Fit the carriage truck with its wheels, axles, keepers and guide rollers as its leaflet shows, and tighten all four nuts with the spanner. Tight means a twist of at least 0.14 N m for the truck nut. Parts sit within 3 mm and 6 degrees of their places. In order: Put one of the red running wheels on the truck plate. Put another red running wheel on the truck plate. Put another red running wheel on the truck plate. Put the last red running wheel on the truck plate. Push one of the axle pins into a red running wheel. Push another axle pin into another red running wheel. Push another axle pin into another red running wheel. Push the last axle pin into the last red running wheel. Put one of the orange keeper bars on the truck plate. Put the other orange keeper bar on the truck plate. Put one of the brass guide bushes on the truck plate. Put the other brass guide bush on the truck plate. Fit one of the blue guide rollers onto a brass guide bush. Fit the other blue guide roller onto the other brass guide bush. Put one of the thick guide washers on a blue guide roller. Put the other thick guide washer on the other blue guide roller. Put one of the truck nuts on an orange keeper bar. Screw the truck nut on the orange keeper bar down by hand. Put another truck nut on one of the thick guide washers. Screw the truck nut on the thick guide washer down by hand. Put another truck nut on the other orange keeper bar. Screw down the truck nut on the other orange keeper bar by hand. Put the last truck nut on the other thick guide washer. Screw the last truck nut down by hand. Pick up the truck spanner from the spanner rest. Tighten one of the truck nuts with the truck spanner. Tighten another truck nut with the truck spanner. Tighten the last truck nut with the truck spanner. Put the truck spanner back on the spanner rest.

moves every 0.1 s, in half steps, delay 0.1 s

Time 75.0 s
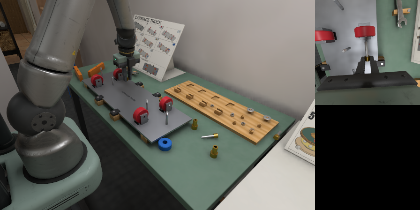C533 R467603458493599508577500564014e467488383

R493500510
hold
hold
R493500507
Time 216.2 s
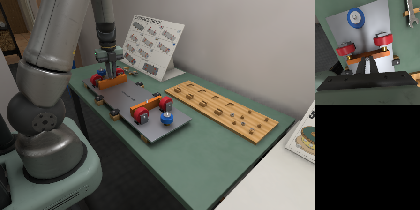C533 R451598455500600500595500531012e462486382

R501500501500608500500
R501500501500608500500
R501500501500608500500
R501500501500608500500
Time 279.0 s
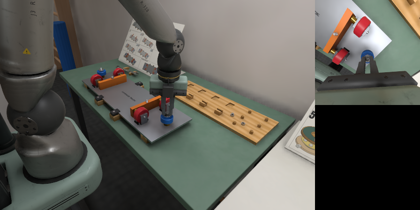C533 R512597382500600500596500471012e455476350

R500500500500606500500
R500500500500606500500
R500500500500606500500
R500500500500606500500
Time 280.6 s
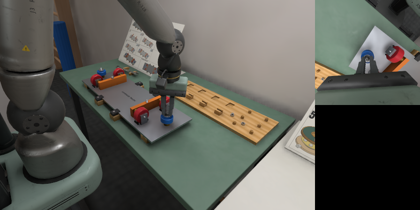C533 R512597382500600500405500531012e453476354

R500500500500530500500
R500500500500516500500
hold
hold
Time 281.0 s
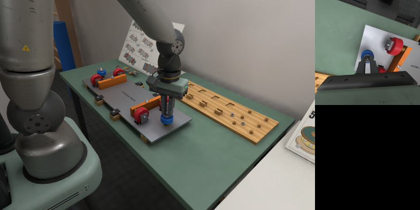C533 R512597382500600500413500549012e453476354

R500500500500500500510
hold
hold
hold
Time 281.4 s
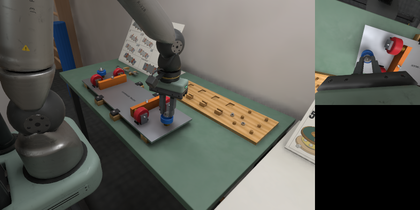C533 R512597382500600500413500549022e453476354

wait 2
R500488500
R500476500
R507472501
R516476504500496500500
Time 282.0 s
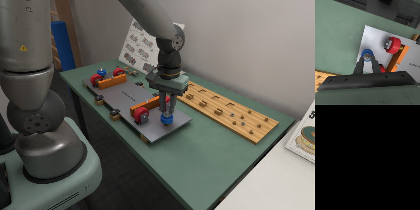C533 R512593383500600500413500549022e450475353

R527486507500484500500
R535498510500472500500e533508504
R545506514499466501500
R552506515500464500504
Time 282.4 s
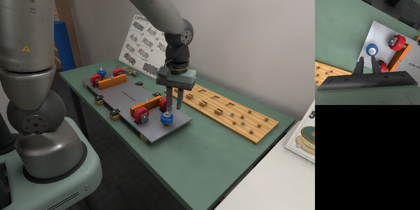C533 R520592385499600500405500532022e456477354

R554506516501462499500
R554508514500464500500
R554508514500464500500
R555508515500464500500
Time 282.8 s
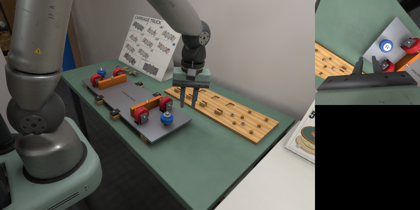C533 R532593388499600500400499503026e467480357

R552506515501466499500
R552508515501464499500
R554508514499464499500
R555508515499464499500
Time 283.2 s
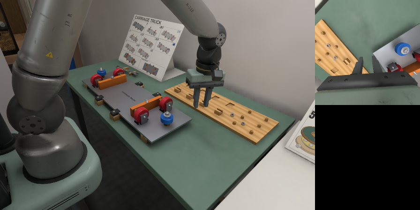C533 R544595391500600500403500476026e477485359

R554508516500464500500
R552506515500464500500
R552508515501464499500
R552508515501466499500
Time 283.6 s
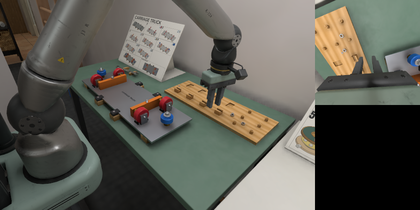C533 R556597395500600500414500449026e487492360

R554508514500466500500e545534497
R554508514500464500500
R554508514500464500500
R550510515500466500500
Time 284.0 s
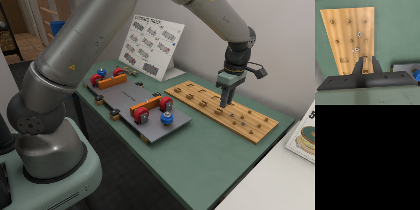C533 R568598398499600500431499428026e497500361

R543518511501470499500
R533524510501478499500
R518530507500488500500
R507532504
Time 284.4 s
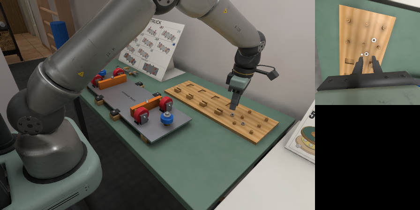C533 R575604401499600500444499417026e503507362

R503518500
hold
hold
hold
hold
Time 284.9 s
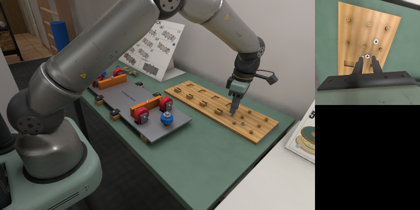C533 R576606401500600500444500417026e504508362

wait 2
R500512500500498500500
R499524501500496500500
R500528500
R500524500
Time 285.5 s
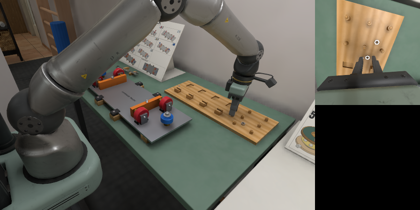C533 R576610401500600500446500416026e505509362

R500514500
R500504500
hold
R500500500501500499480
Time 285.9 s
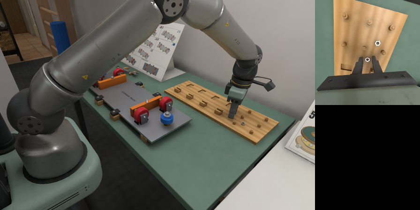C533 R576612401500600500446500416026e506510363

hold
hold
hold
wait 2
R500488500
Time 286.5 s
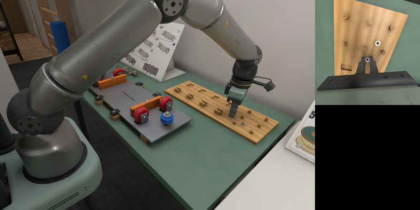C533 R576612401500600501446501416012e506510362

R500470500
R500450500
R500436500
R500426500
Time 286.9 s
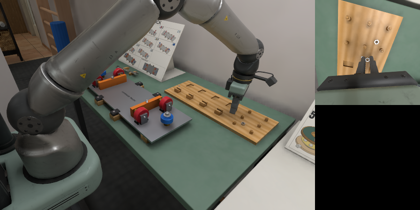C533 R576604401500600501446501416012e502506362

R500424500499500501500e483480492
R500426500e484482490
R500430500
R500446500
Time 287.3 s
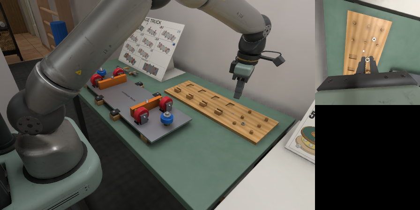C533 R576587401500600500446500416012e499501360

R500466500
R500484500
R500496500
hold
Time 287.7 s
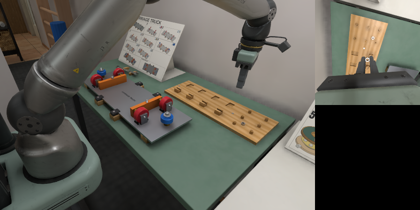C533 R575580401500600500446500416012e498500360

hold
hold
R499500501500498500500
R494498503500492500500
R487498507501484499500
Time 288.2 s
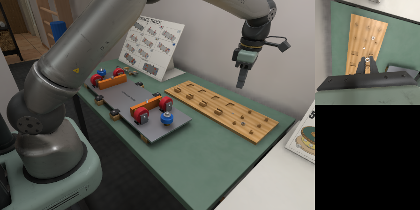C533 R575580401500600500448500415012e497500360

R480498512501478499500
R473496513500470500500e483486503
R468494516501462501500e477482506
R459494519501456501500e475480503
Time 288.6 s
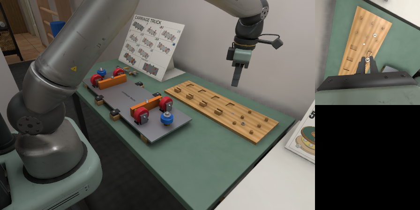C533 R569579404500600501469501405012e493497360

R455494520500450500500e470476502
R449496520501444499500e466474500
R442496522503440500500e462474499
R437496519501436501500e459474499
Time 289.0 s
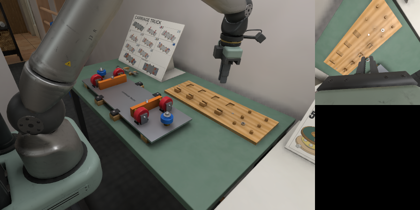C533 R558578408500600502511502401012e486491360

R432496518500430500500e456472499
R428498513501428499500e453470496
R425500511501426499500e452472495
R424502509500424500500e450474496
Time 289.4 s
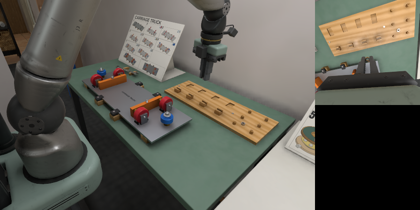C533 R542578411500600503562502422012e475485359

R421504506500424500500e449476495
R422506502500424500500e449476492
R424508498500426500500e449478492
R424508495500428500500e448480491
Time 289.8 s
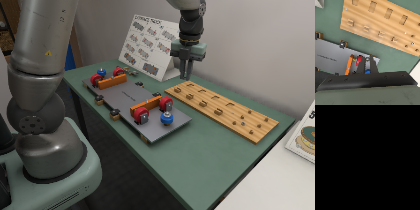C533 R524579412499600502595502469012e464479358

R428510491500430497500e448484488
R432510487500434497500e452486489
R435512486499438499500e455488489
R440512486499442499500e459490491
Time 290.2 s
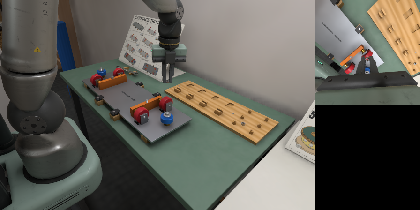C533 R509582409500600502598500520012e453476355

R448512485499448501500
R455510483499454501500
R462510485499460499500
R467508488499466499500
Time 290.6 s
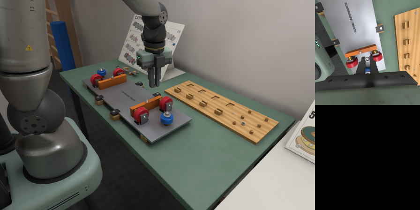C533 R498584406500600501584500554012e445475353

R473508490500474500500
R482506493500482500500
R489502494500488500500
hold
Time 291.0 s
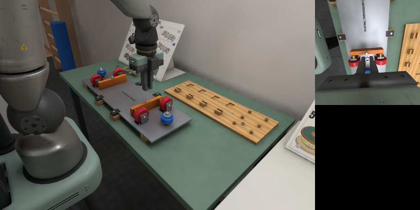C533 R494586404500600500574500567012e442474352

R499500499
hold
hold
R500508500
R500520500
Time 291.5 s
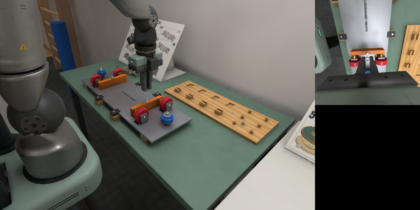C533 R494586404500600500574500567012e442474352

R500528500
R500532500
R500530500
R500522500
